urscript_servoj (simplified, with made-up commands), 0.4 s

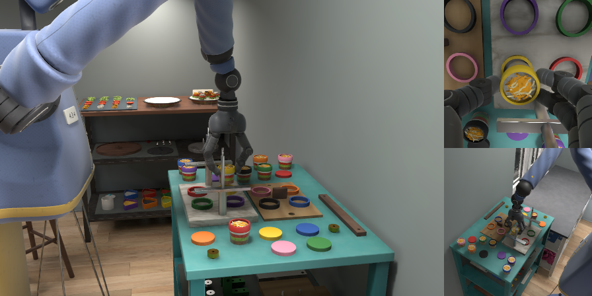R joints 130 15 -125 124 -51 21 9, 590 -2 103, -1 -2 -100, -100 -8 1, 43, tips 0 -33 176, 15 32 178, -15 33 178. Torso joints 615. Base. Camera 454 -1282 530, 9 96 -27, 100 -9 0
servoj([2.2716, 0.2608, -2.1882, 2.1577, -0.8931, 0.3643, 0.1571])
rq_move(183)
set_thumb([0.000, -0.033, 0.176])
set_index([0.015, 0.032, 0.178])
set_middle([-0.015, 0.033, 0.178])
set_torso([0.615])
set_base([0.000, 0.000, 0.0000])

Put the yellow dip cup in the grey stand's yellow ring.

servoj([2.2359, 0.2813, -2.1954, 2.1554, -0.8709, 0.3324, 0.1417])
rq_move(208)
set_thumb([0.000, -0.025, 0.174])
set_index([0.015, 0.026, 0.176])
set_middle([-0.015, 0.026, 0.176])
set_base([0.000, 0.000, 0.0003])
